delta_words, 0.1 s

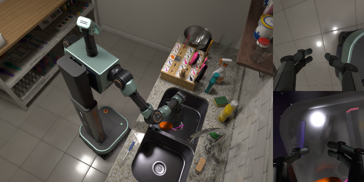R 355 1456 779, -11 99 5, 87 12 -48, 41, tips 0 -30 131, 12 29 132, -12 29 132. L -459 1807 1135, -5 99 14, 75 14 -65, 32, tips 0 25 145, 12 -24 147, -12 -23 146. Base. Camera 2193, 3 84 55, 100 -4 0

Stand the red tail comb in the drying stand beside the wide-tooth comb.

R right 18 up 11 away 12 tipnear 3 cw 10 tipright 4 close 5t500505498i500495499m500495499 L right 0 tipaway 0 open 1t500500500i500501500m500499500 B500500500
